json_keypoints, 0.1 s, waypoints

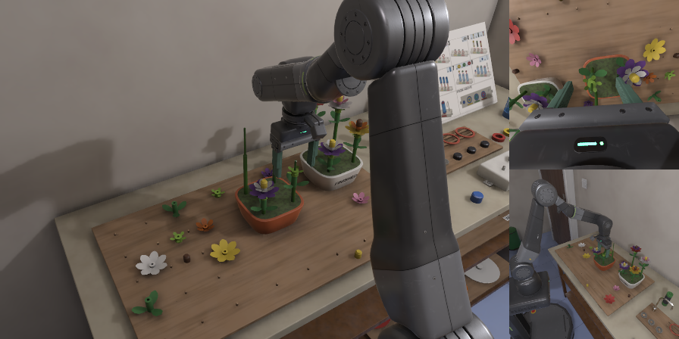R 577 57 189, 0 0 -100, -30 95 0, 82. Base. Camera -200 301 794, 78 -15 -60, -19 -98 0
{"arm": {"points": [576.8, 57.1, 309.4, 592.2, 8.9, 189.4, 561.6, 105.7, 189.5]}, "base": [0.0, 0.0, 0.000]}

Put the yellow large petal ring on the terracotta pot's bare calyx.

{"arm": {"points": [536.5, 82.5, 312.1, 551.6, 34.4, 192.0, 521.1, 131.0, 192.2]}, "base": [0.1, 0.0, 0.000]}
